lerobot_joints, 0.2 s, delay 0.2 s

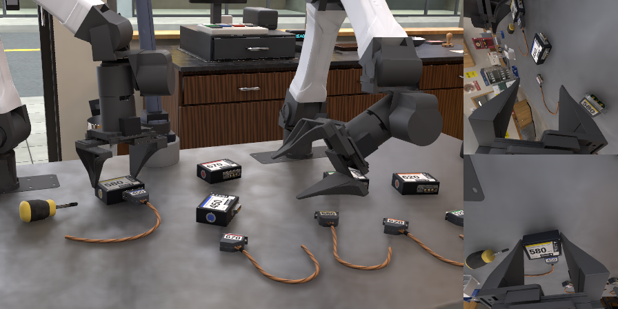R joints 60 -10 134 50 96 45, 151 -117 29, 13 3 -99, -24 97 0, 70. L joints 7 18 112 45 32 -6, 343 124 76, -5 -85 -52, 26 50 -83, 75. Camera 1070 -301 385, -87 38 -32, 39 92 3
{"right_j1.pos": 59.5, "right_j2.pos": -10.2, "right_j3.pos": 134.1, "right_j4.pos": 50.4, "right_j5.pos": 95.7, "right_j6.pos": 45.5, "right_grip.pos": 93, "left_j1.pos": 6.7, "left_j2.pos": 17.7, "left_j3.pos": 111.8, "left_j4.pos": 44.7, "left_j5.pos": 31.8, "left_j6.pos": -6.5, "left_grip.pos": 100}

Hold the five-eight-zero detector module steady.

{"right_j1.pos": 58.5, "right_j2.pos": -13.5, "right_j3.pos": 136.8, "right_j4.pos": 49.7, "right_j5.pos": 94.7, "right_j6.pos": 36.1, "right_grip.pos": 100, "left_j1.pos": 17.5, "left_j2.pos": 24.1, "left_j3.pos": 98.7, "left_j4.pos": 53.7, "left_j5.pos": 35.3, "left_j6.pos": -24.9, "left_grip.pos": 100}
